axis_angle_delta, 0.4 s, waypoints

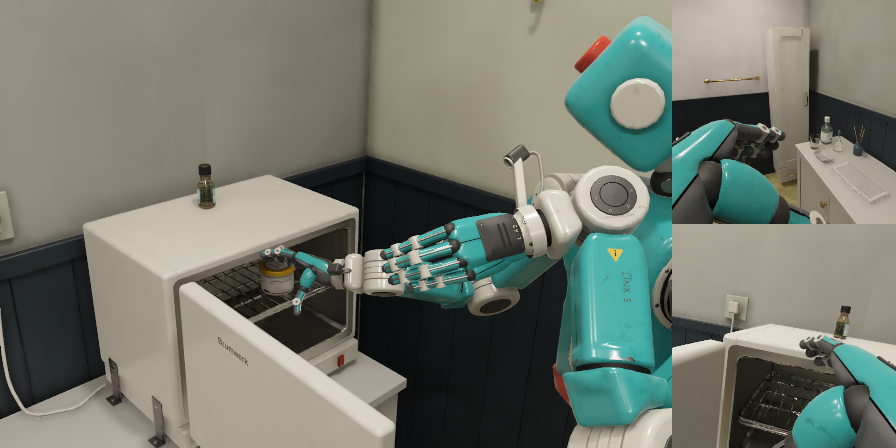R 406 -294 1129, 84 1 -54, 29 -86 43, 63, tips 10 -25 70, 14 87 70, 3 88 71, -8 88 68, -21 83 54. L 341 73 1345, 60 -59 -54, -79 -56 -26, 63, tips 10 8 81, 14 -69 82, 3 -70 83, -8 -70 80, -19 -69 68. Camera 542 565 1593, -23 -89 -39, -97 25 2

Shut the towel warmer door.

right position: 8.3 10.0 4.2; rotation: -0.52 0.59 0.62 23.3; thumb: 0.0 0.1 0.0; index: 0.0 0.0 0.0; middle: 0.0 0.0 0.0; ring: 0.0 0.0 0.0; little: 0.0 0.0 0.0
left position: 0.0 0.0 0.0; rotation: -0.43 -0.85 -0.30 0.1
